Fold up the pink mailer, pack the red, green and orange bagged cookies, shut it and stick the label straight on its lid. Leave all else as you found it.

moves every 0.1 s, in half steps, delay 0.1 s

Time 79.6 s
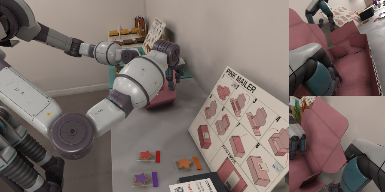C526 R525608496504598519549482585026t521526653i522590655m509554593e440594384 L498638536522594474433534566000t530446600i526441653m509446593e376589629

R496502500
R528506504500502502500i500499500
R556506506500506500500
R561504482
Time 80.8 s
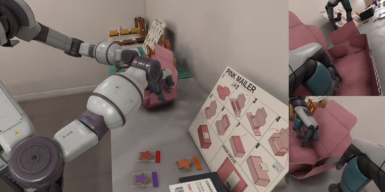C526 R511614479518596521549472583026t521526653i522590655m509554593e420598362 L498638536522594474433534566000t530446600i526441653m509446593e376589629

R407538476501502490500
R409538488501504490500
R414540504501504490500
R420542529499506492500 Li503514494
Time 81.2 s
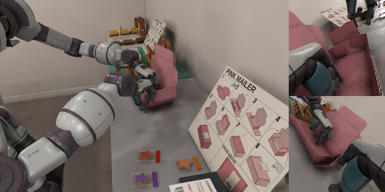C526 R491622474527594522548467581026t521526653i522590655m509554593e401601350 L498638536522594474433534566000t530446600i526441653m509446593e376589629

R428542551496508496500
R449536577498508498500 Li501515493
R468524590498508500500 Li498513493
R486514563498506500500 Li498509495
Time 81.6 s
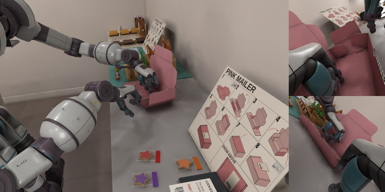C526 R476630484533592520550465579026t521526653i522590655m509554593e390614357 L498638536521594474433533566000t530446600i531448651m509446593e376588629

hold
R504504502 Li501503498
hold
R506502504 Li500502499
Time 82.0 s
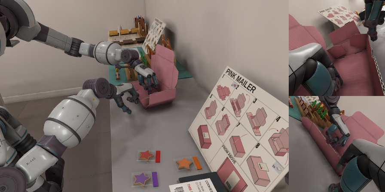C526 R474631492533592519553465578026t521526653i522590655m509554593e389620365 L497638536520595475433532567000t530446600i528453648m509446593e376588629

R513498513504498502500 Li500503499
R523496524508498503500
R529498522508498503500 Li500502499
R531500518 Li500502499
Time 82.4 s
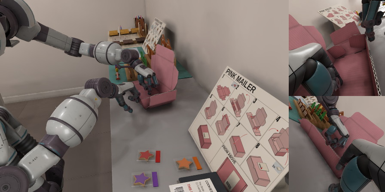C526 R476630494533592522552463577025t521526653i522589655m509554593e391621367 L497638536520595475433532567000t530446600i528452648m509446593e376588629

R523502510i500502500
R510504503i499503500 Li500501500
R495504490498498500500i499505500
R483502477498492500500i498506500 Li499500500
